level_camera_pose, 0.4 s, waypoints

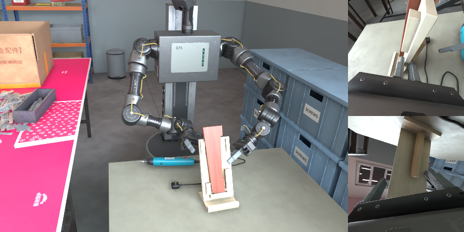R 146 748 1202, 39 21 -90, 76 48 44, 110. L 267 756 1149, -73 53 -44, -24 41 88, 11. Camera 918, 1 43 91, 100 -2 0
R537687550539521410576548544110 L567689537427553456476541588011

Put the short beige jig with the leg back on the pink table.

R548696546527525407596504528110 L567689537427552456476541588007
